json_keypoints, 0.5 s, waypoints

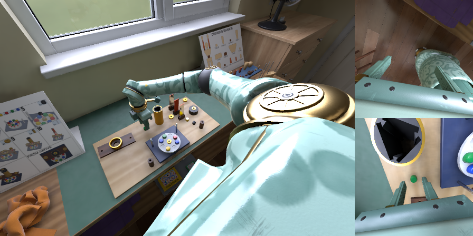R 522 -302 774, 0 0 -100, -98 20 0, 40. L 243 297 673, 0 0 -100, 0 -100 0, 110. Base. Head -52 49. Camera 131 -62 1326, 40 -52 -76, -79 -61 0
{"right": {"points": [522.4, -302.7, 893.9, 551.6, -308.4, 773.8, 492.6, -296.2, 774.0]}, "left": {"points": [243.4, 297.1, 792.8, 243.4, 232.1, 672.8, 243.4, 362.1, 672.8]}, "base": [0.0, 0.0, 0.000], "head": [-0.916, 0.862]}

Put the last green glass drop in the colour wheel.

{"right": {"points": [521.6, -302.1, 885.0, 548.9, -307.4, 765.0, 494.6, -296.2, 765.0]}, "left": {"points": [243.5, 297.0, 792.7, 243.4, 232.0, 672.7, 243.4, 362.0, 672.7]}, "base": [0.1, 0.2, 0.000]}
